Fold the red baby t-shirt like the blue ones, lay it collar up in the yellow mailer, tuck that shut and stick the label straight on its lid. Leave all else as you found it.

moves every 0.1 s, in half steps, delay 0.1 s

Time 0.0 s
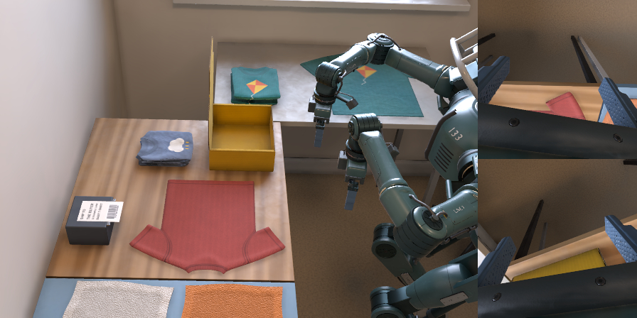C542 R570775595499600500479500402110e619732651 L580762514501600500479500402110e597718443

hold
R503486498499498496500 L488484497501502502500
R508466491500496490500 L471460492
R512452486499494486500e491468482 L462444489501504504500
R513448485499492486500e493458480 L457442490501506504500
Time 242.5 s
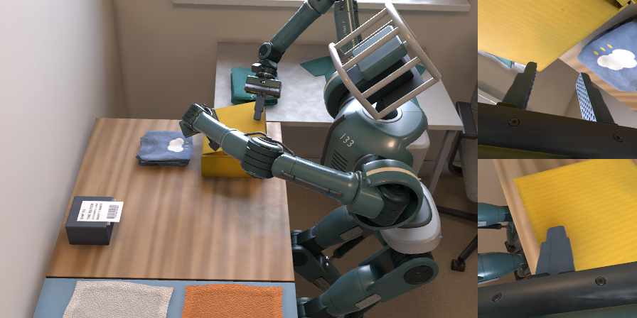C542 R522772606481567428403500525000e581679648 L478775594501572569406524476050e518716496

R503512500 L474496437496504534500
R504514499 L474496437496504534500
R504514499 L474496439494502535500
R504514499 L475496441494502535500
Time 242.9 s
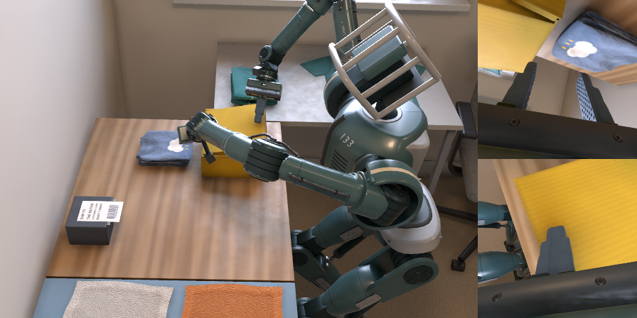C542 R522774606481567428403500526000e580680649 L473774580484573567402499478050e520707486

R506512501 L474494439493504533500
R503512500 L473494438494502532500
R503512500 L474494439496502534500
L475494438494502535500
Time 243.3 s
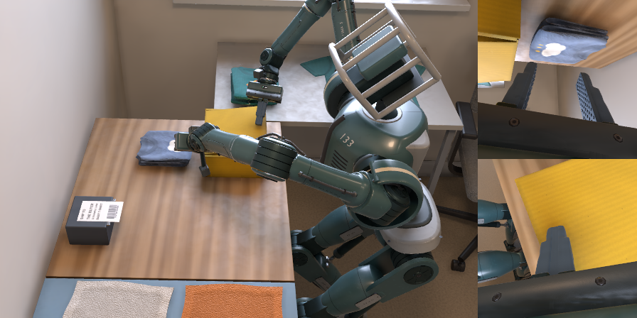C542 R523777606481567428403500525000e580681651 L467773567468569564405474481050e524700478

L475492438494502535500
R500502500 L474492439496502534500
L474496439494504532486
L471504439493504533500
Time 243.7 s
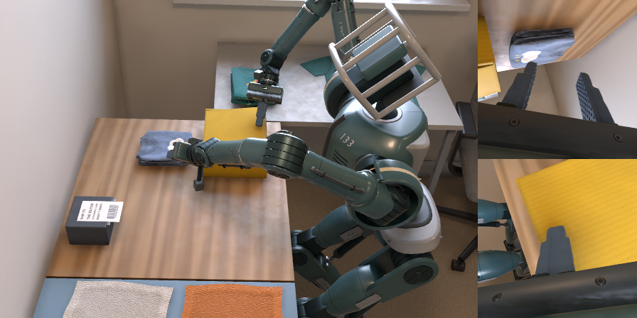C542 R523777606481567428403500525000e580681651 L462771554452562563415450484047e529694474

L467512437494502535500e501504479
L464520437496502534500e492526456
L463524432494502535500e487542444
L465522434494504538500e490550437
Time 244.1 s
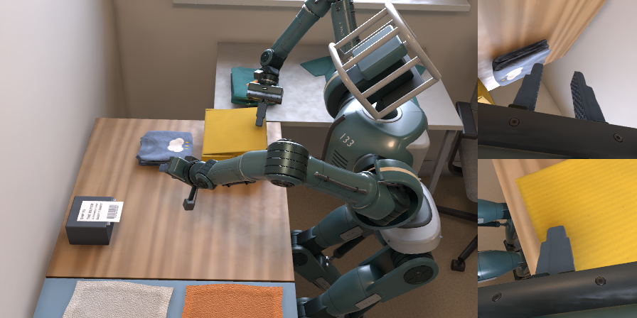C542 R523777606481567428403500525000e580681651 L455775540439550561430430488036e528698466

L466520436495502536500e491562429
L465518434495502536500e496574422
L465518434495504536500e500586422
L467520434495504536500e509598420
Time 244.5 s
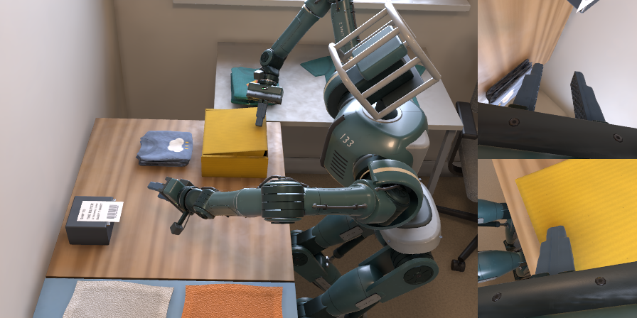C542 R523777606481567428403500525000e580681651 L448779526429535561451413493036e527713450

R500500500 L467518434495502536500e516608425
L466518433494502535500e527618429
L465518431494502535500e527604447
Re500502500 L467522430495502536500e521578471
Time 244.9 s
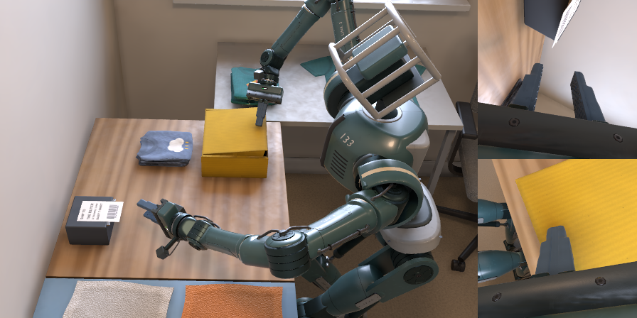C542 R523777606481567428403500525000e579681651 L440783512423518561475403498036e532736436

L471520436497502535500
L482512461497502522500
hold
hold
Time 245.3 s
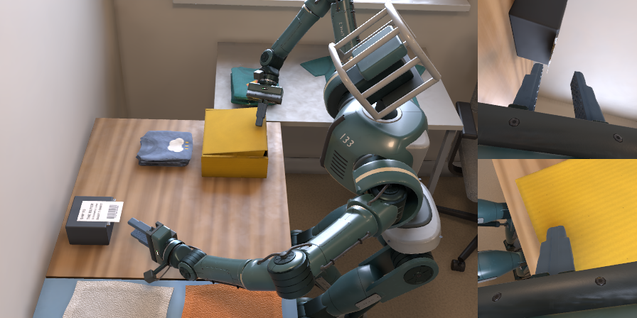C542 R523777606481567428403500525000e580681651 L436786503422506562492400500036e533743434

hold
hold
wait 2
L501500502
hold
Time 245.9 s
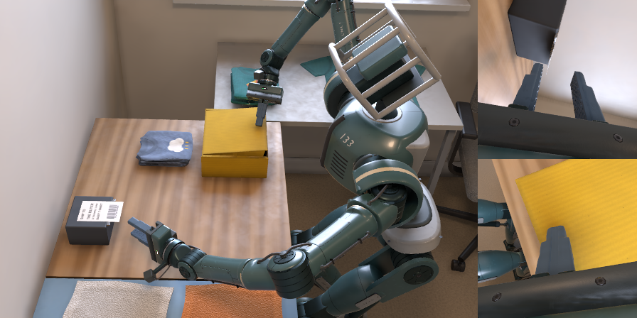C542 R523777606481567428403500525000e580681651 L436786503422506562492400500036e533743435

L501500502
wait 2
R500502500
R500504500
R500508500
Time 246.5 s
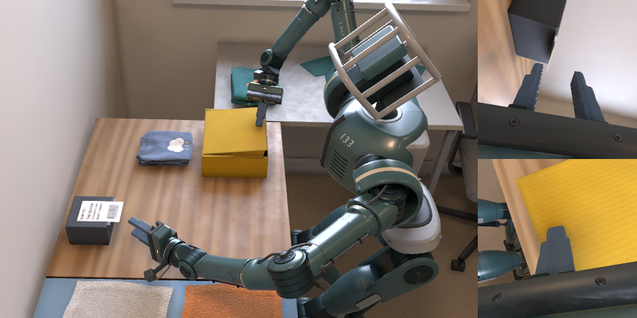C542 R523777606481567428403500525000e579682651 L437786504422506562492400500036e533743434

R500510500
R500510500
R500510500
R500510500
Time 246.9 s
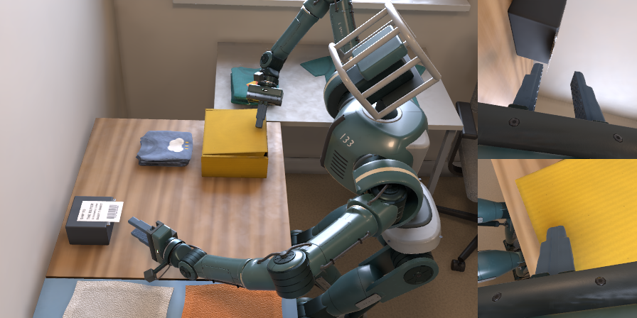C542 R523779606481567428403500525000e578683652 L437786504422506562492400500036e533743434

R502510499
R502508499
R500508500
R500510500
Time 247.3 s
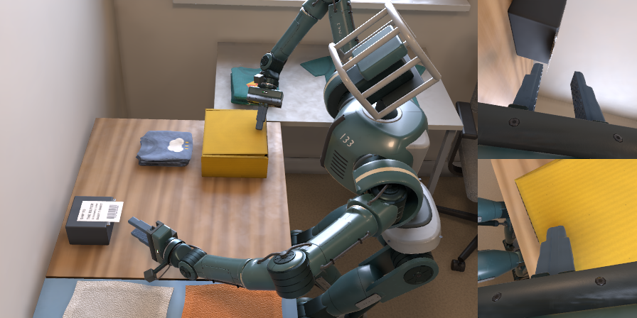C542 R523781606481567428403500525000e578684653 L437786504422506562492400500036e533743434

R500510500
R500510500
R500510500
R500510500
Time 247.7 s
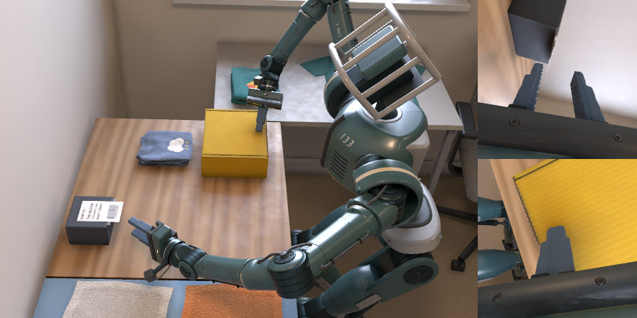C542 R523783606481567428403500525000e577685654 L437786504422506562492400500036e533743434

R502508499e492502499
R501506502e489498496
R501508502500500500500e492500496
hold
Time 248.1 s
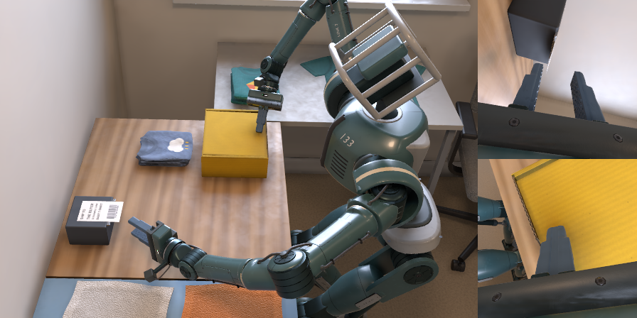C542 R524784606481566428403500525000e576685654 L437786504422506562492400500036e533743434

hold
hold
R498496501 L489502509
R498486501 L479506516500502500500
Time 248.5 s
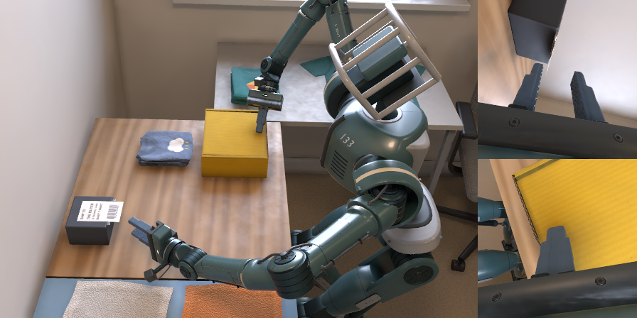C542 R523783606481566428403500525000e576685653 L436786504422506562492400500036e532743435

R496476498 L476508518
R494474502 L478508517500500500494
R484476512 L481506515
R475478524498500501500 L484504512
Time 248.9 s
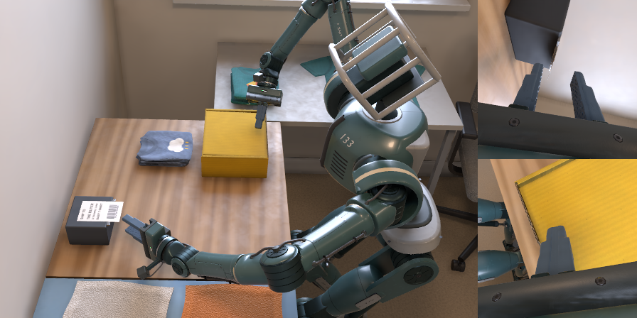C542 R522778607481567428403500525000e577682650 L431787508422506563492400500030e528745440

R471480527496500501500 L486502511
R469480529 L486502511
R468480527 L486502511
R468480527498500501500 L486502511
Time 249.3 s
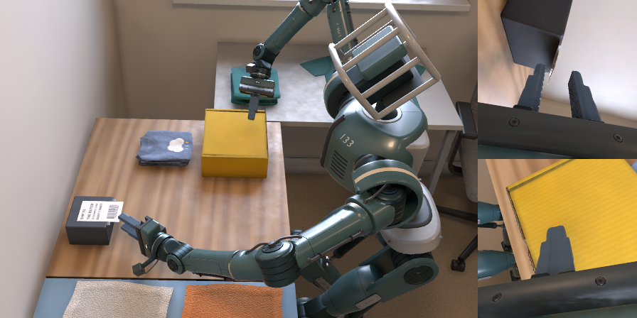C542 R515774613481565427403500525000e575681649 L428788510422506563492400500030e526746444

R469480529497500502500 L486502511
R469480529496500501500 L486502511
R471480527 L486502511
R469482526497500500500 L486502511
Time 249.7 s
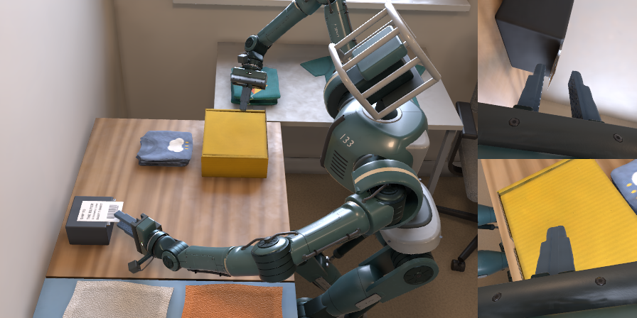C542 R509769619481563425403500525000e573683650 L425788513422506563492400500030e524746448

R469480529 L486502511
R471482527498500501500 L487502510
R482488516498500501500 L492500506
hold
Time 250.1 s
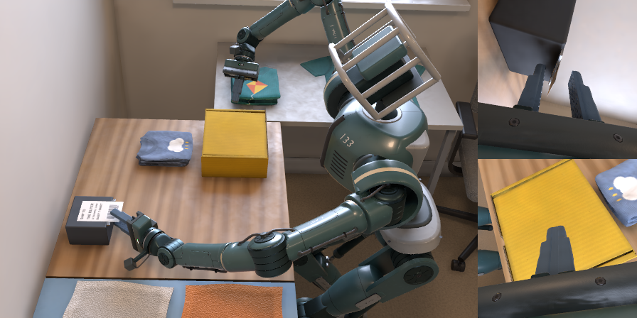C542 R503766624481562424403500525000e570684650 L422789515422506563492400500030e522747451

hold
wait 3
L499500498
hold
hold
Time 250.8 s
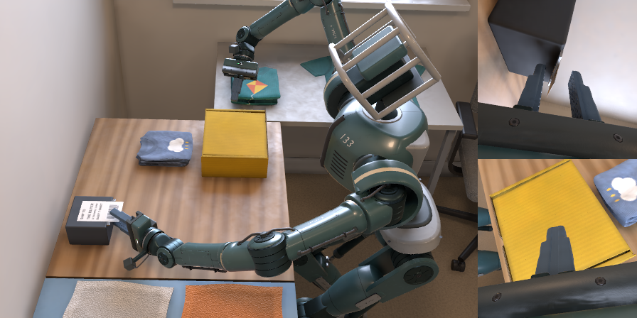C542 R503766624480562424403500525000e570684650 L422788514422506563492400500030e522747451

hold
L500500500500502500470
hold
L500500500500500500500
hold
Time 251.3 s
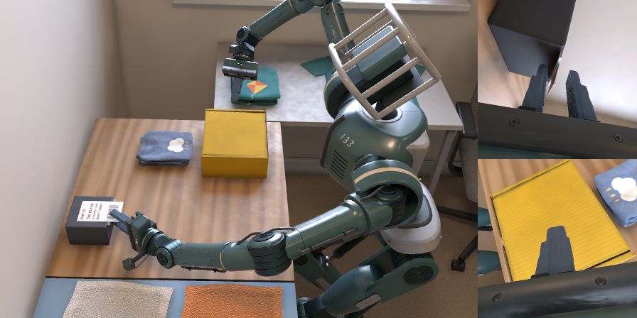C542 R503766624480562424403500525000e570684650 L422788514423506563492400500015e522747451

hold
R500500500
hold
hold
